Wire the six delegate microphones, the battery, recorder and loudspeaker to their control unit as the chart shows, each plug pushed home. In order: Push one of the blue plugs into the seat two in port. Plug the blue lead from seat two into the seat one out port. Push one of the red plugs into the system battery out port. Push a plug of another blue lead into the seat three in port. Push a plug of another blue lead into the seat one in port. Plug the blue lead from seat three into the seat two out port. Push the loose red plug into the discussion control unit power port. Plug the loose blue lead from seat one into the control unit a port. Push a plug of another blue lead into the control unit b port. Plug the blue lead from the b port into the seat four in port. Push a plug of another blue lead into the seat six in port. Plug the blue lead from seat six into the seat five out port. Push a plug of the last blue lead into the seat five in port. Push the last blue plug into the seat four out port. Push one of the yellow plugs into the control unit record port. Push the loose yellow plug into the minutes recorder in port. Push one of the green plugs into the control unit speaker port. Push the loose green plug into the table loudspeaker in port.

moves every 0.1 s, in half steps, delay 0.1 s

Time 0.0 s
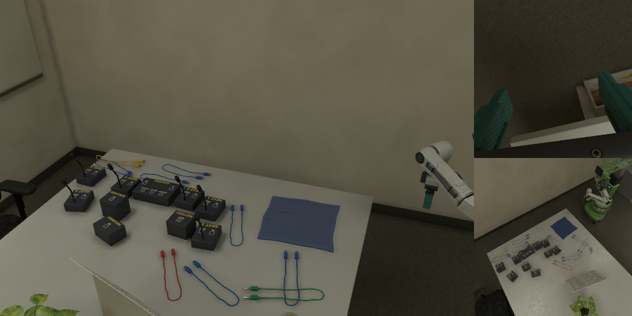C531 R686784633500600500454500411094e712751560

hold
R500496500
R500488500e500490500
R500478500e500478500
R501470501e500468500
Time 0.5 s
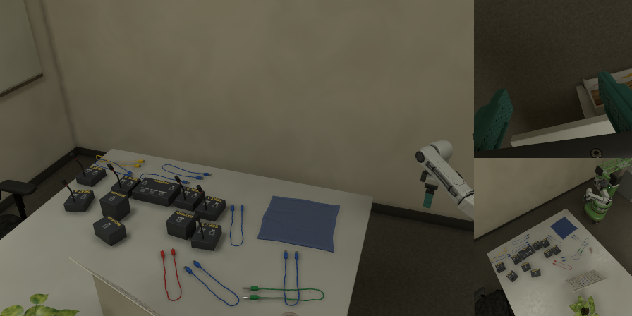C531 R686782633500600500454500411094e712750560

R501460501e500462500
R500450500e500454500
R500442500e497448500
R500452500e500454500
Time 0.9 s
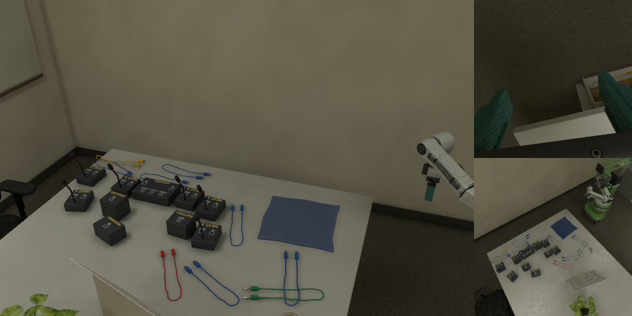C531 R686773633500600500454500411094e712742560

R500456500e500458500
R501456499e501456499
R501458499e501458499
R500460500e500460500
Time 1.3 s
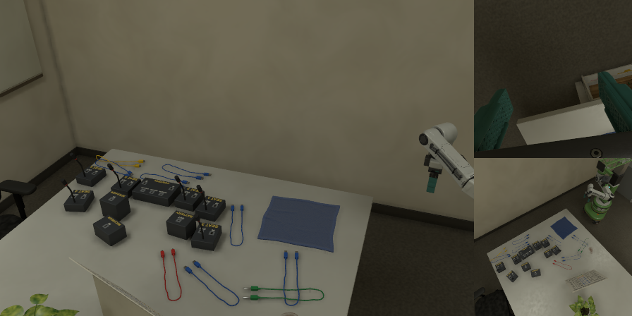C531 R686764633500600500454500411094e711732560

R500460500e500460500
R500460500e500460500
R500462500e500462500
R500462500e500462500
